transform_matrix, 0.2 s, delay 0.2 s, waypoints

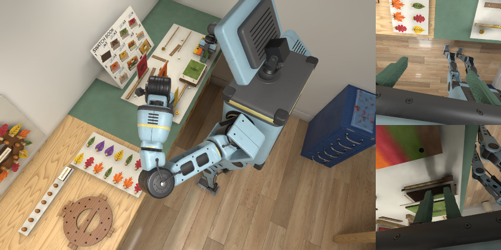R 444 -339 855, -8 53 -84, -99 -15 -1, 21. L 283 320 1229, 0 0 -100, 0 -100 0, 110. Base. Camera -29 696 2120, 21 -41 -89, -83 -55 6
right matrix: 0.130 -0.989 -0.076 0.444 -0.833 -0.150 0.533 -0.339 -0.539 -0.006 -0.843 0.855; gripper: 0.021
left matrix: 1.000 0.000 -0.005 0.283 0.000 -1.000 -0.002 0.320 -0.005 0.002 -1.000 1.229; gripper: 0.110
base: 0.000 0.000 0.000

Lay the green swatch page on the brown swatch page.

right matrix: 0.132 -0.988 -0.077 0.449 -0.832 -0.152 0.533 -0.337 -0.538 -0.006 -0.843 0.855; gripper: 0.000
left matrix: 1.000 0.000 0.001 0.282 0.000 -1.000 0.002 0.320 0.001 -0.002 -1.000 1.228
